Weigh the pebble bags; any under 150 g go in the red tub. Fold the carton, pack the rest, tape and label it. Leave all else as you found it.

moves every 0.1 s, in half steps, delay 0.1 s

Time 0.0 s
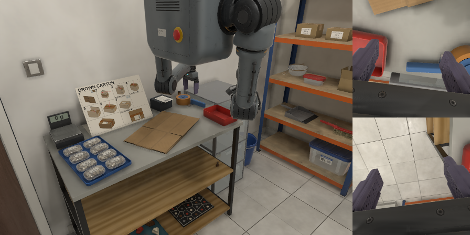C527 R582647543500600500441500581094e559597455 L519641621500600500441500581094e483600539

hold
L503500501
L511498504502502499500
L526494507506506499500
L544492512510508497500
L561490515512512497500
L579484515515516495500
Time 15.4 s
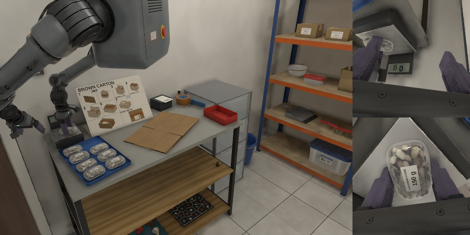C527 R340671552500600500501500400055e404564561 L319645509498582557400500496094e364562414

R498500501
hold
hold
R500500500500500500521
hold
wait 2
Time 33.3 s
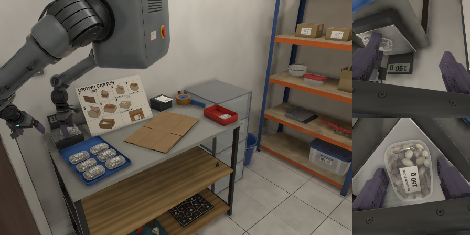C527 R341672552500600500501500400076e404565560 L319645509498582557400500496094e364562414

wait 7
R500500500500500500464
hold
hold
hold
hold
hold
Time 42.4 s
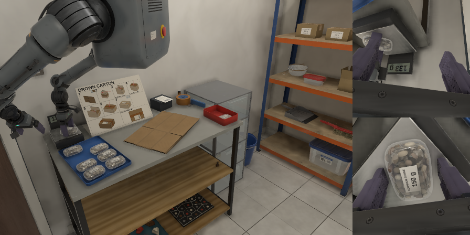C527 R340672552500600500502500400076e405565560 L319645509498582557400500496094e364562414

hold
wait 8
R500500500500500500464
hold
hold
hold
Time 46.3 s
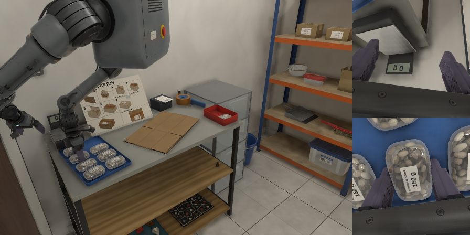C527 R372682501500600500564500424055e415579553 L319645509498582557400500496094e364562414

hold
hold
hold
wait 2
R500484500
R500452500
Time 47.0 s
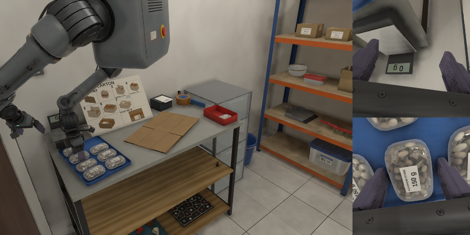C527 R372682501500600500564500424076e415579553 L319645509498582557400500496094e364562414

R509440509500498500500
R523452524500496500500e507488546
R545472543499496498500
R563492561499494498500
R575504573500492500500
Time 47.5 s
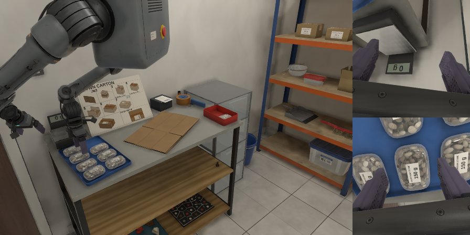C527 R377670505500600500566500425076e418577564 L319645509498582557400500496094e364562414

R578508573502490499500
R558504556
R526502525
hold
hold
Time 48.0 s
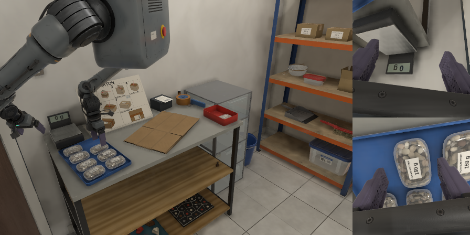C527 R393671521500600500570500429076e430575580 L319645509498582557400500496094e364562414

R500500500500498500500
hold
hold
R497522495
R496544491
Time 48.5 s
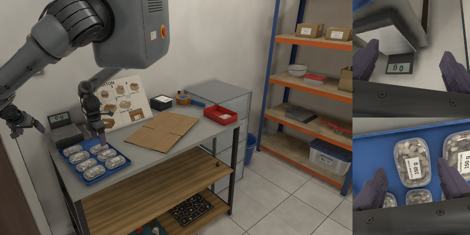C527 R393671521500600500571500430076e430575580 L319645509498582557400500496094e364562414

R497550488
R497546490500498500500
R497528495
hold
hold
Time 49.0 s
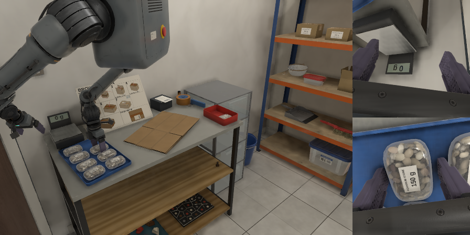C527 R392682518500600500572500430076e430579574 L319645509498582557400500496094e364562414

R501500502
hold
hold
R500500500500500500464
hold
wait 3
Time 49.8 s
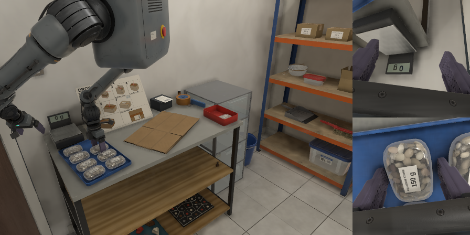C527 R392682519500600500572500430076e430579575 L319645509498582557400500496094e364562414

hold
hold
hold
R500480500
R500446500e494482519
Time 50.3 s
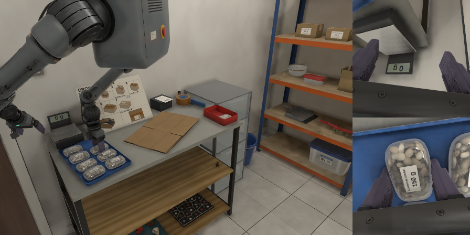C527 R392682518500600500572500430055e430579575 L319645509498582557400500496094e364562414

R495426503500502500500e489476523
R486424509500506500500
R468442522499514498500
R439468539499526498500
R415486554500536500500
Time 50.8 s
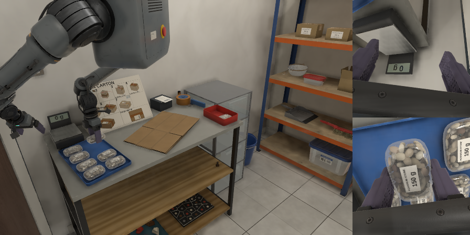C527 R389665521500600500568500426055e428574580 L319645509498582557400500496094e364562414

R404494560500540500500
R403498562500542500500
R402498563501542502500
R401498566501542502500
R403498565500544500500
